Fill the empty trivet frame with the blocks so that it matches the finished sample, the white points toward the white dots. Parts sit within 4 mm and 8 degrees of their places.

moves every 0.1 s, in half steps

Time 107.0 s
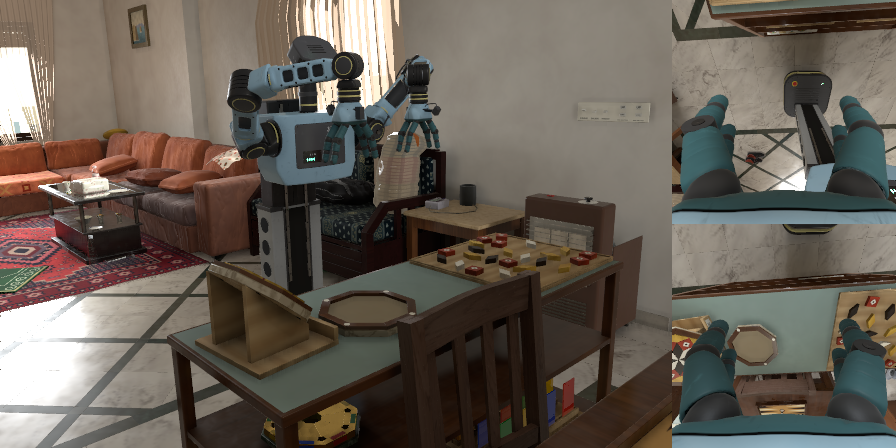C514 R505548624500600500581500558112t519434631i519566631m481566631r481434631e437507656 L562555722500600500419500442112t519566631i519434631m481434631r481566631e572497798

R499498502 L499500502
B502497499
B506490497
R496502499 B513481494
B519472491
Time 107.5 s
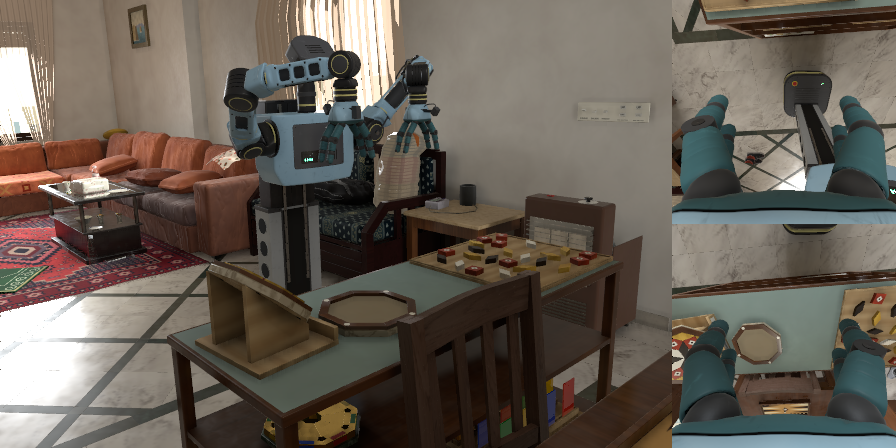C514 R502548618500600500582501557112t519434631i519566631m481566631r481434631e434507651 L560555716500600500418500443112t519566631i519434631m481434631r481566631e570497792

B524463488
B529456485
B532451484
B534447483
B535445482
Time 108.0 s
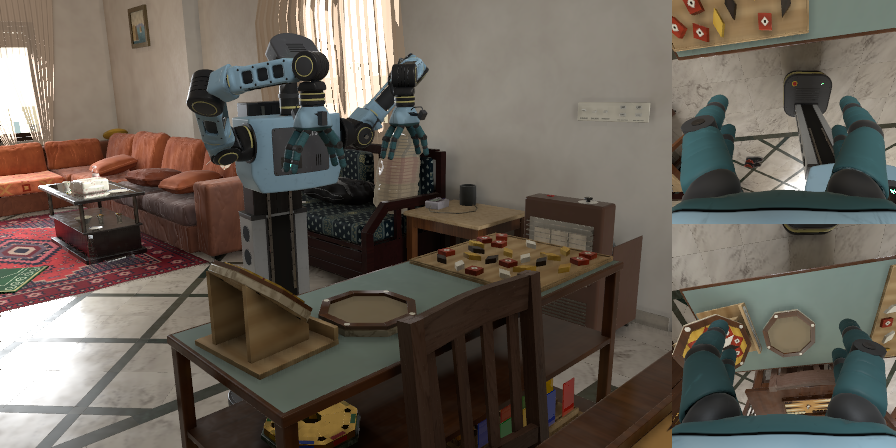C514 R481548587500600500585500552112t519434631i519566631m481566631r481434631e417507626 L545555680500600500415500448112t519566631i519434631m481434631r481566631e561497759

B535446482
B534448483
L498498503 B532452484
B528457486
B523464489
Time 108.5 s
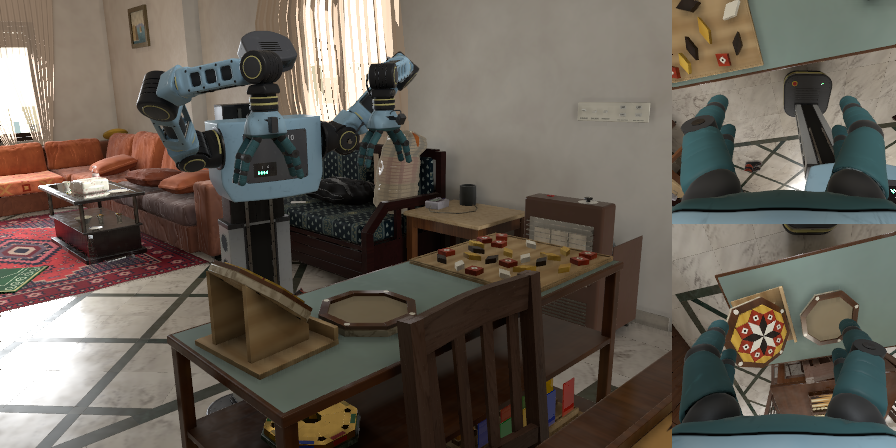C514 R460549558500600501588500547112t519434631i519566631m481566631r481434631e396506600 L529555648500600501412500453112t519566631i519434631m481434631r481566631e548497723

B518472491
B513481494
B506491497
hold
hold
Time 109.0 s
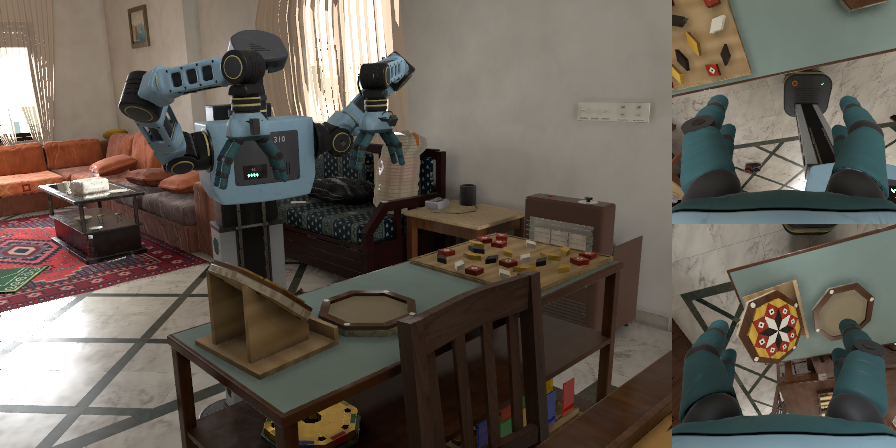C514 R452549549500600500589500546112t519434631i519566631m481566631r481434631e389506591 L523555638500600501411500455112t519566631i519434631m481434631r481566631e544497712

hold
hold
hold
hold
hold
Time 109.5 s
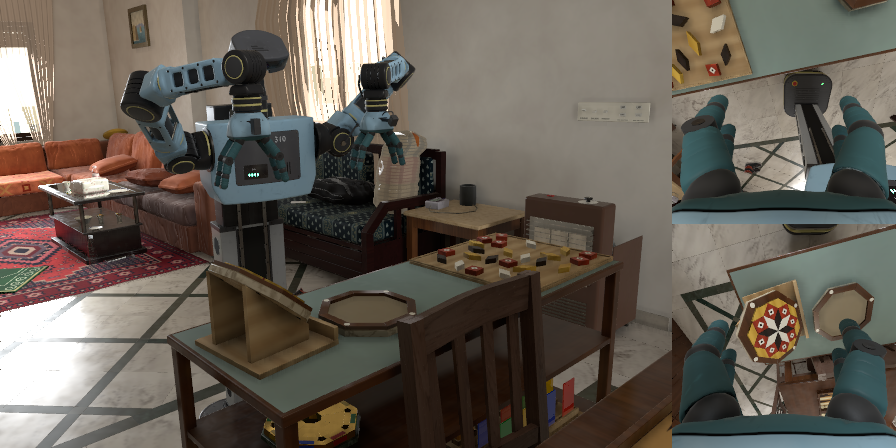C514 R452549549500600500589500546112t519434631i519566631m481566631r481434631e389507591 L523555638500600501411500455112t519566631i519434631m481434631r481566631e544497712

hold
E504500
E524502
E555504
E586506
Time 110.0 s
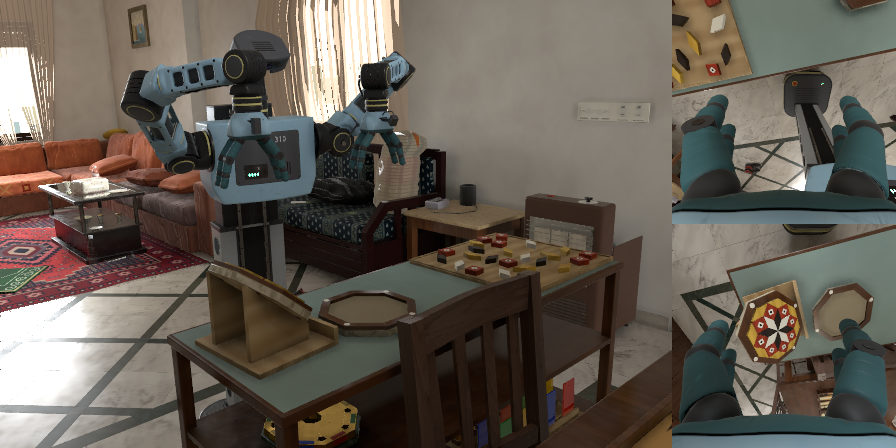C514 R452548550500600500589500546112t519434631i519566631m481566631r481434631e389507591 L523555638500600500411500454112t519566631i519434631m481434631r481566631e544497712

E605506
E604506
E583505
E550503
hold
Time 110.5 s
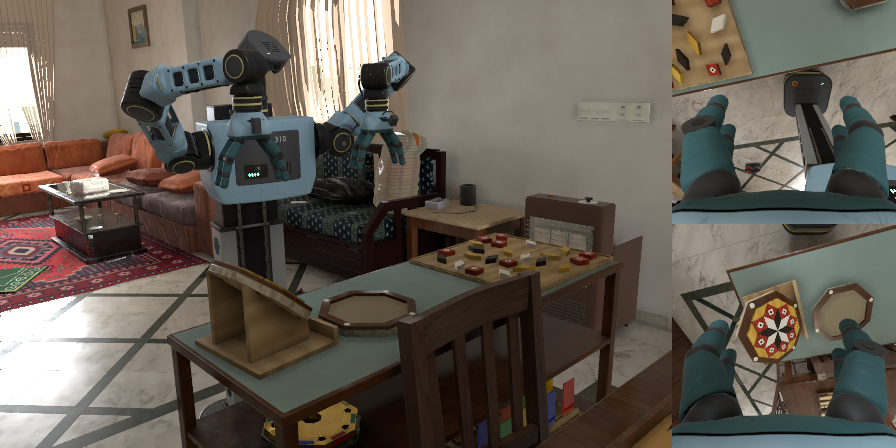C514 R452548550500600500589500546112t519434631i519566631m481566631r481434631e389507591 L523555638500600500411500454112t519566631i519434631m481434631r481566631e544497712

hold
hold
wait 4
L504498503
L514494507496498497500e499500512
L529488510491498495500e495502527
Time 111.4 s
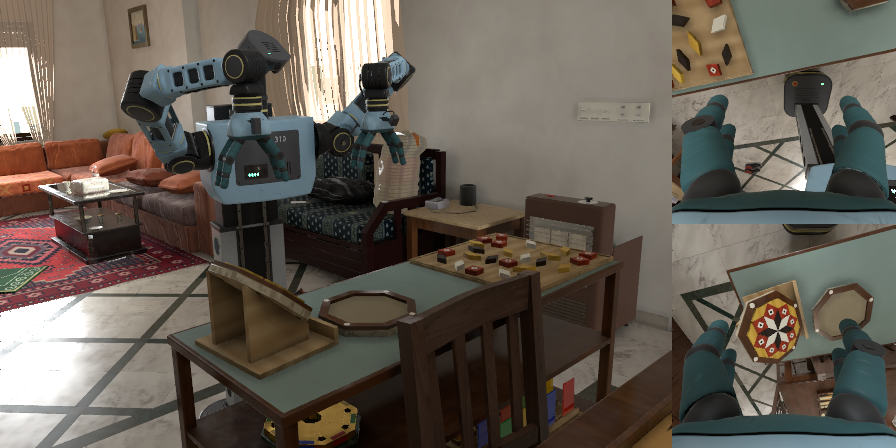C514 R452548550500600500589500546112t519434631i519566631m481566631r481434631e389507591 L524555638500600500411500454112t519566631i519434631m481434631r481566631e544497713

L543484515488496493500e493504541
L557480522485496492500e491510555
L567476528480496492500e490516567
L574476535479498492500e490526576
L577476541476500491500e490536580
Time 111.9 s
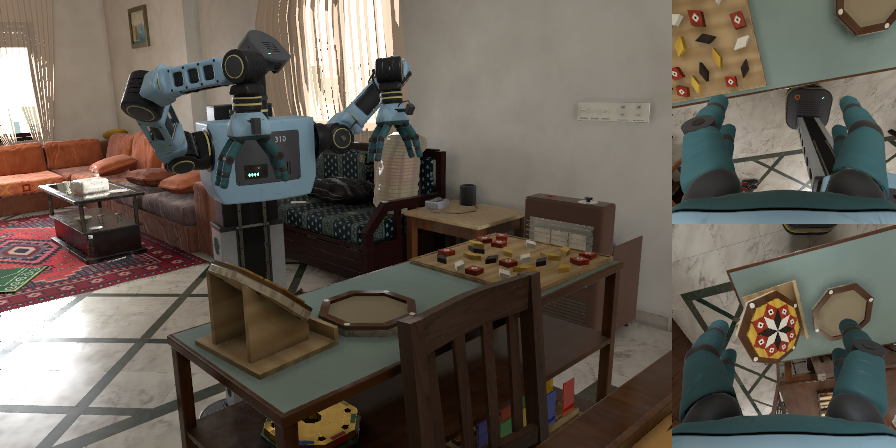C514 R452548550500600500589500546112t519434631i519566631m481566631r481434631e389507591 L537551643505599487412498452112t519566631i519434631m481434631r481566631e542501726

L578482543476502491500e492546581
L573486543474504492500e493558579
L565494540472508493500e497568572
L556502533472512493500e501576564
L542508524474518492500e506580550
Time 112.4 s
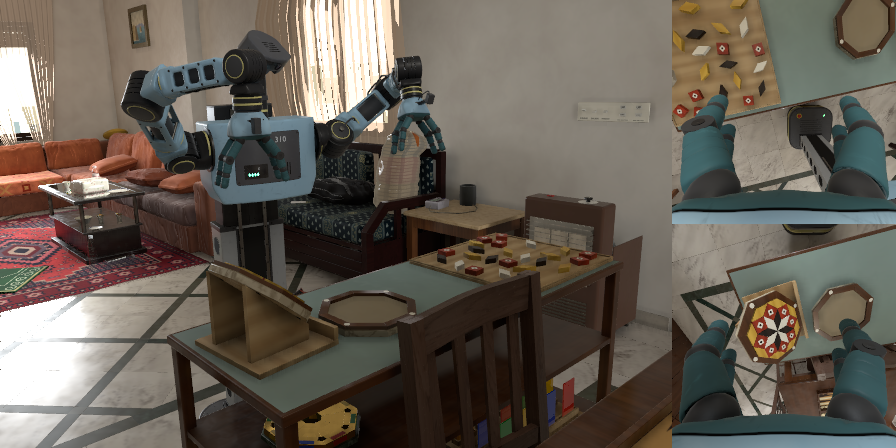C514 R453548550500600500589500546112t519434631i519566631m481566631r481434631e389507591 L552548650507595468411492456112t519566631i519434631m481434631r481566631e541514743

L532512511475522490500e511582537
L520514499477526489500e517584523
L511514490479528488500e520578510
L503512483481528489500e522570500
L498510477483528488500e522560494
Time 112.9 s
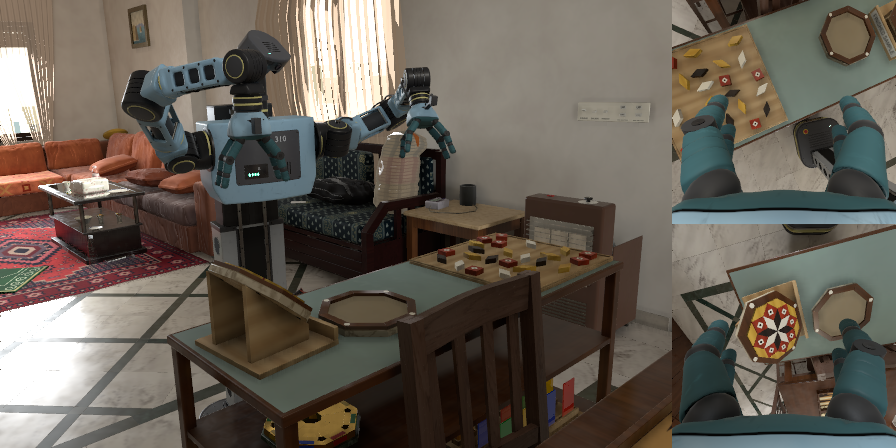C514 R453548550500600500589500546112t519434631i519566631m481566631r481434631e389507591 L558551650505586449403492477112t519566631i519434631m481434631r481566631e544532749

L492506475485526487500e522548485
L491504476488524488500e519538484
L488502479490520489500e516528483
L490500485493514490500e514524487
L491498491
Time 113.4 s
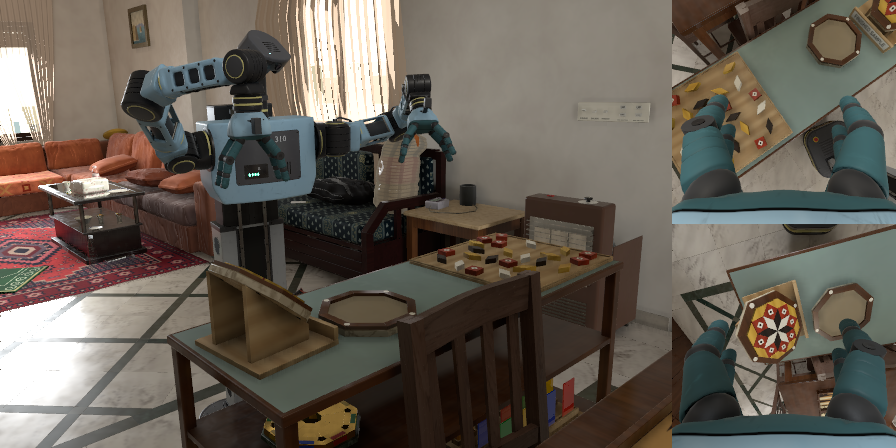C514 R453548550500600500589500546112t519434631i519566631m481566631r481434631e389507591 L557552645502580441400499494112t519566631i519434631m481434631r481566631e548540746

L494498496498504496500
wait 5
L496498502
hold
hold
R487502500 L502502504500496500500t500489500i500511500m500511500r500489500
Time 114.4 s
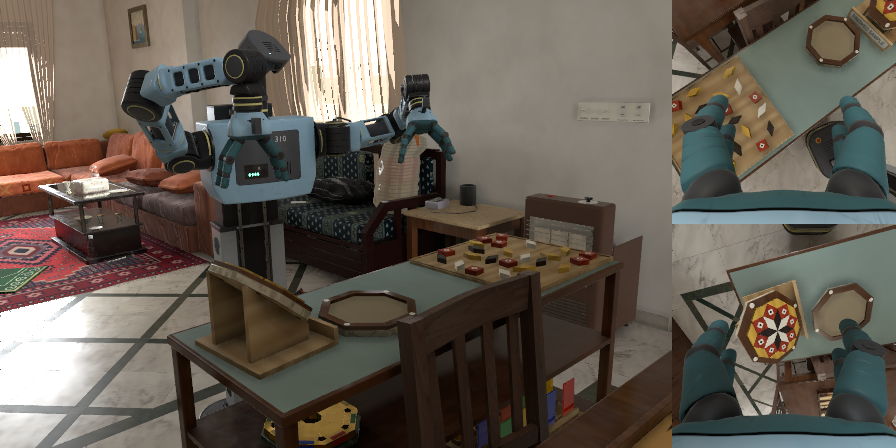C514 R453548550500600500589500546112t519434631i519566631m481566631r481434631e389507591 L556552644503580440400500496112t519566631i519434631m481434631r481566631e548541746

R474508497 L508508503500490500500t500488500i500512500m500512500r500488500
R457512494 L516516506500484500500t500489500i500511500m500511500r500489500
R442516494 L523522507500476500500t500489499i500511499m500511499r500489499
R427520495 L530532508500470500500t500489500i500511500m500511500r500489500
R416524496 L537540507499466498500t500489500i500511500m500511500r500489500
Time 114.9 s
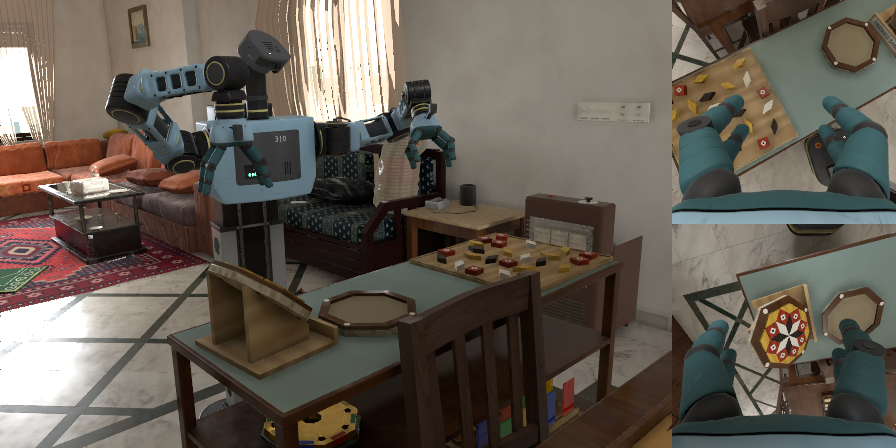C514 R442552548500600500589500546112t519434631i519566631m481566631r481434631e381508591 L562557645511580441402499480078t519546631i519452631m481452631r481548631e547541748

R410526496 L539546508499464498500t500488500i500512500m500512500r500488500
R407526500 L542550509499464498500t500488500i500512500m500512500r500488500
R403528506 L542556509500462500500t500488500i500512500m500511500r500488500
R402528509 L542560509500462500500t500488500i500512500m500512500r500488500
R400528512 L542564509500462500500t500495500i500511500m500512500r500489500
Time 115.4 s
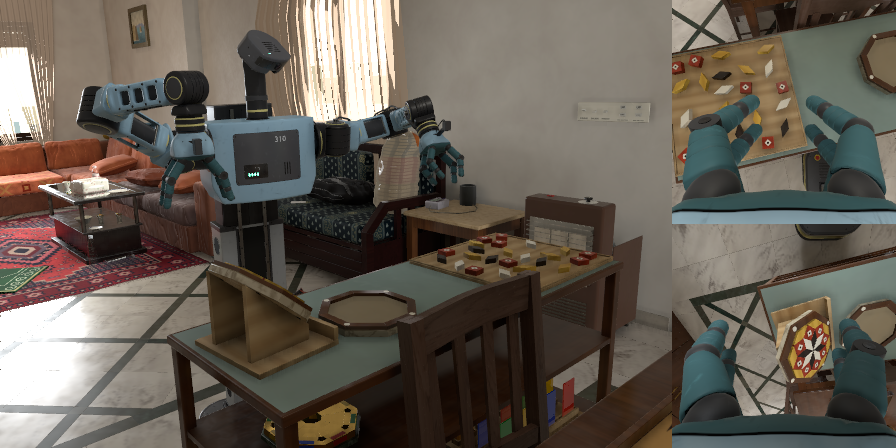C514 R421558549500600500589500546112t519434631i519566631m481566631r481434631e362514594 L572569646527580446411499454044t519529631i519468631m481468631r481532631e544539750

R399526515 L542568509501462497500t500495500i500505500m500505500r500495500
R396526519 L542572509501462497500t500497500i500505500m500505500r500495500
R393526522 L542576509501462497500t500491498i500512497m500511497r500488497e515506486
R393528527 L542580509499462498500t500499499i500502499m500502499r500498499e518508482
R393528531 L542584509499462498500t500501500
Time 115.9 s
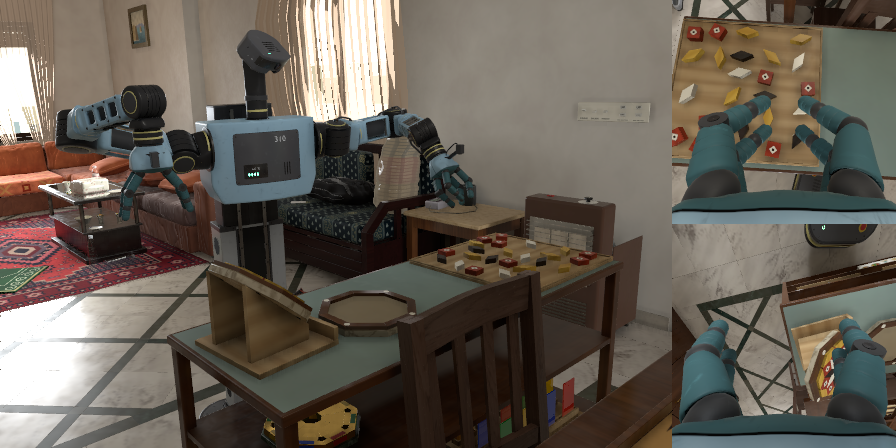C514 R401564552501600500589499546112t519434631i519566631m481566631r481434631e344526602 L581584648540580455426500433027t519522630i519479630m481478630r481521630e546538748

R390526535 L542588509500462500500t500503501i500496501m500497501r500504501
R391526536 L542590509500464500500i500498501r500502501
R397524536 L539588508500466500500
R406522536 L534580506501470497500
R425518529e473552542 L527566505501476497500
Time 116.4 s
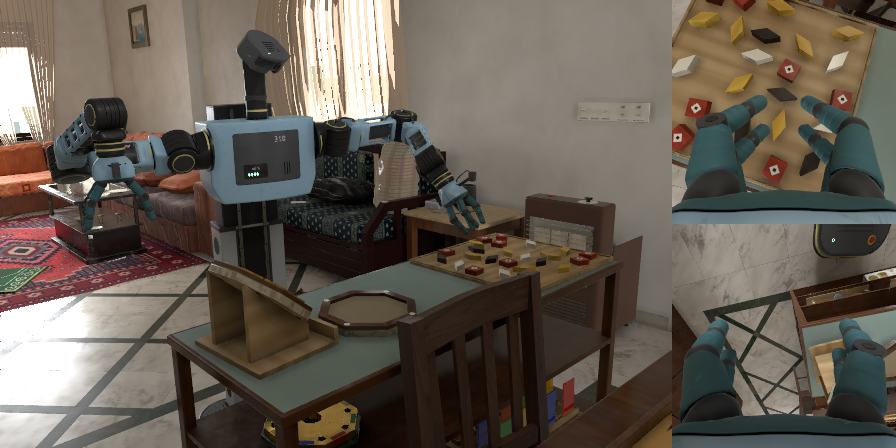C514 R376570560501600499589499546112t519434631i519566631m481566631r481434631e332545613 L591605650551580468447500415034t519525631i519475631m481475631r481525631e552540741

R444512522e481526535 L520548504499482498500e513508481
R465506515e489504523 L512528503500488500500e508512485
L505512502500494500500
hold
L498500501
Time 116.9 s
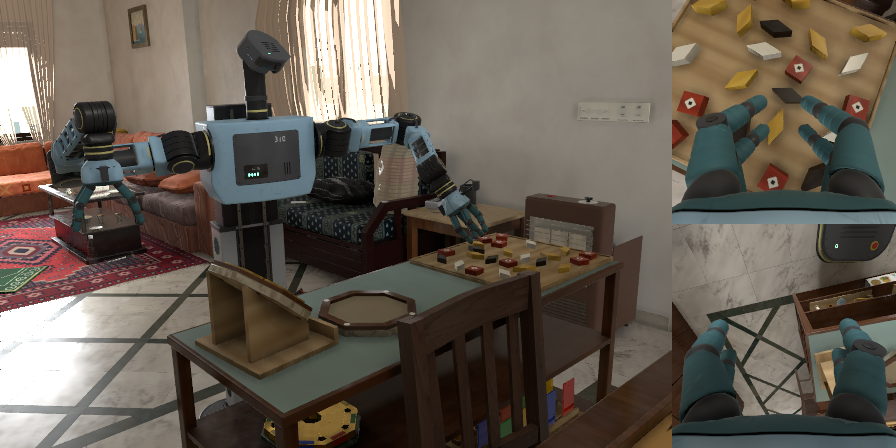C514 R371571563500600500589500546112t519434631i519566631m481566631r481434631e329548618 L593610650553580472453500412034t519525631i519475631m481475631r481525631e554543738

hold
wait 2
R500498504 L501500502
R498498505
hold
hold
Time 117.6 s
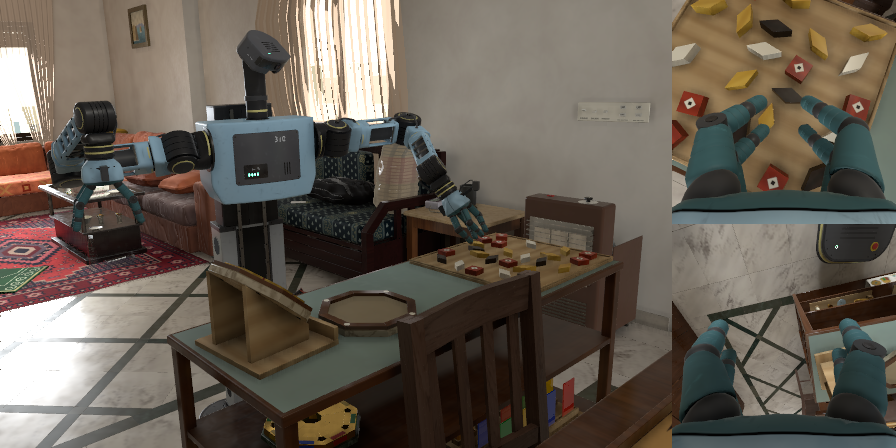C514 R371571563500600500589500546112t519434631i519566631m481566631r481434631e329548618 L593610650553580472453500412034t519525631i519475631m481475631r481525631e554543738

hold
L505502506500496500500
L512508512500494500500
L523518520500490500500
L530526526500488500500
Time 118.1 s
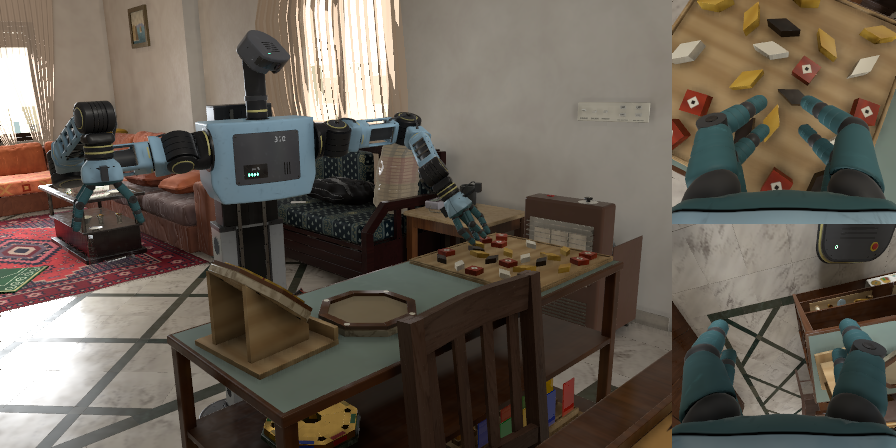C514 R370571563500600500589500546112t519434631i519566631m481566631r481434631e329548618 L596612652554580474457500410034t519525631i519475631m481475631r481525631e554543738

L528528526500486500500
L521526521500488500500
L513516514
hold
hold
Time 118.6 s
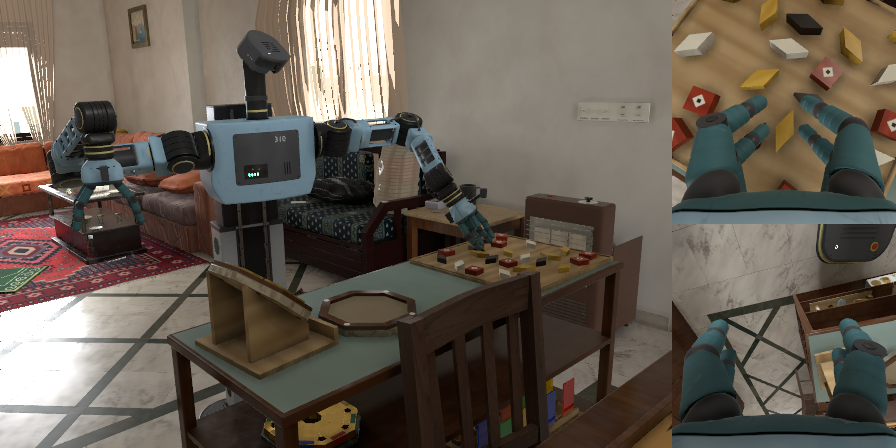C514 R370571563500600500589500546112t519434631i519566631m481566631r481434631e329548618 L600616655556580477463500407034t519525631i519475631m481475631r481525631e555543737

hold
L497514499502498499500
L497528499
L497534499
L498528501
L499516503
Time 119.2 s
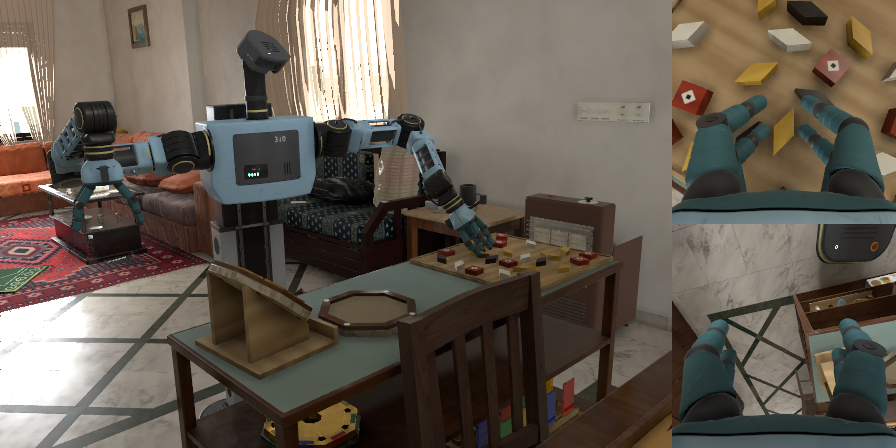C514 R371571563500600500589500546112t519434631i519566631m481566631r481434631e329548618 L599621655556580479464501407034t519525631i519475631m481475631r481525631e556544735

L498506501
hold
hold
hold
Lt500495500i500505500m500505500r500495500
L501500502497500499500
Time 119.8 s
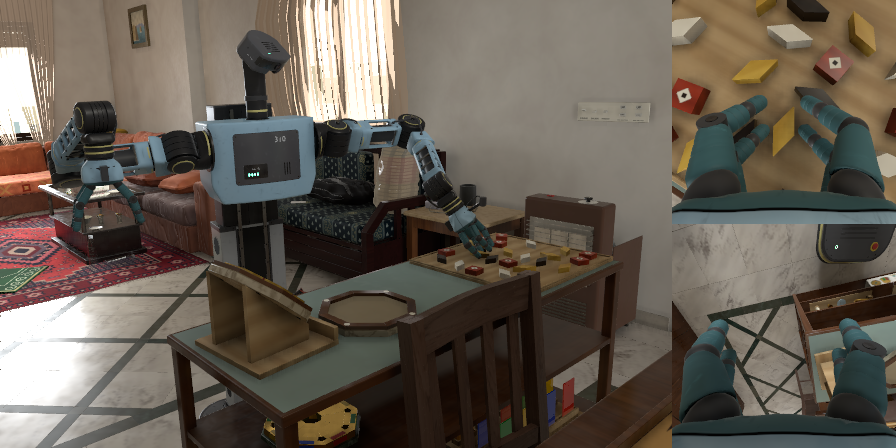C514 R370571563500600500589500546112t519434631i519566631m481566631r481434631e329548618 L599622655556580479463501407032t519524631i519475631m481476631r481524631e556545735

Lt500495500i500505500m500505500r500495500
Lt500497499i500505499m500504499r500495499
Lt500487496i500520493m500519493r500480493
L500498500t500478491i500532484m500532484r500468484
L500490500t500479490i500531482m500534481r500466481
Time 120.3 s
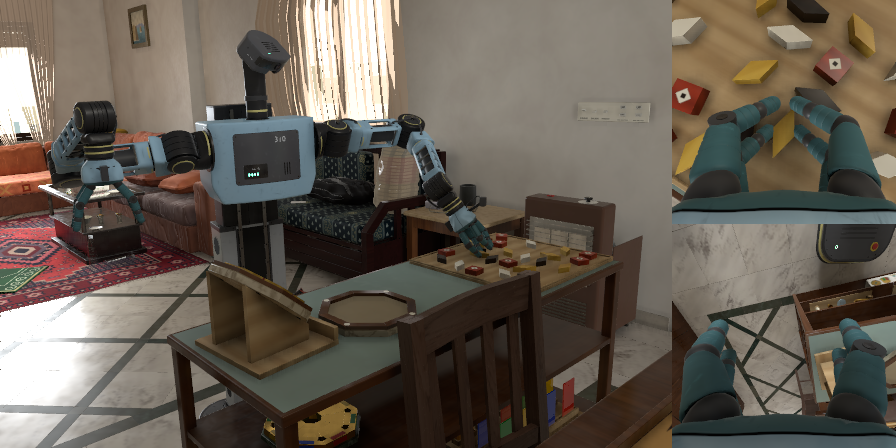C514 R370571563500600500589500546112t519434631i519566631m481566631r481434631e329548618 L599622655556579478463500407008t519513629i519489628m481482630r481518630e556545735

L498482501t500509504i500487505m500499501r500501501
L499468503t500511504m500499501
L499460503t500511504
L501468502
Lt500501500i500497501
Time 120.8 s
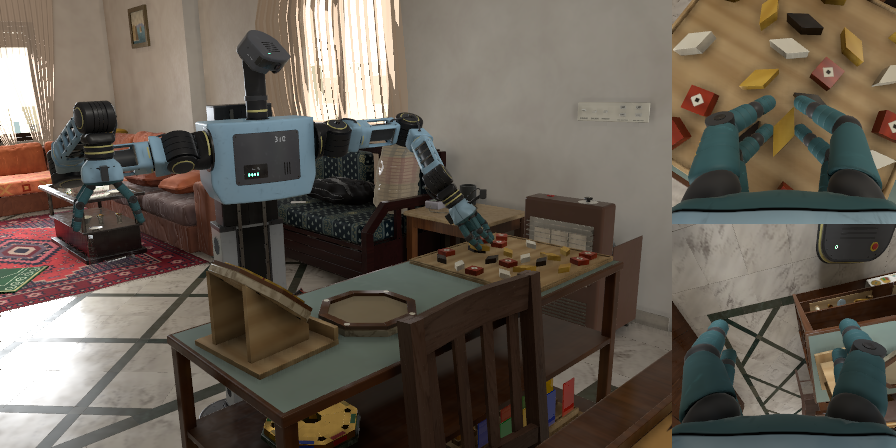C514 R370571563500600500589500546112t519434631i519566631m481566631r481434631e329548618 L600616655556579478464500407019t519518631i519483631m481480631r481520632e555543737

hold
Lm500502500
Lr500498499
L496496502
L488488494501504502500m500503499
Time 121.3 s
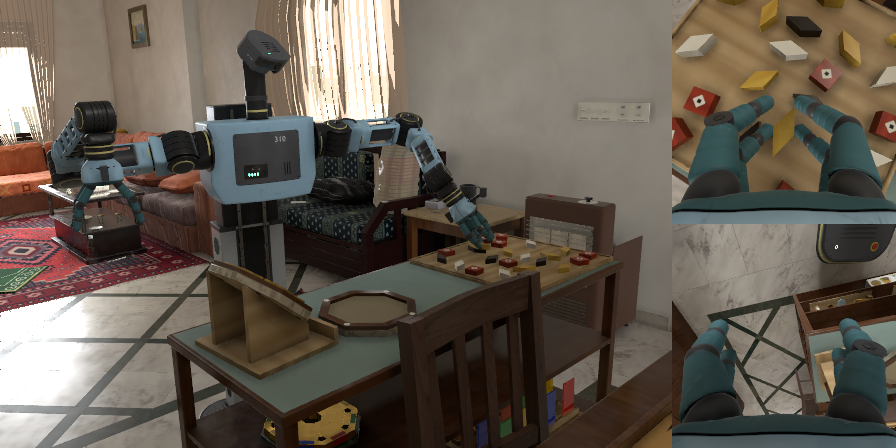C514 R371571563500600500589500546112t519434631i519566631m481566631r481434631e329548618 L599616655556580478463500407020t519518631i519482631m481480632r481519631e555543737

L480480485499508503500r500498499
L458478467498514501500r500497499
L436480449496522502500
L416484431496528502500m500503499
L406488423496532502500
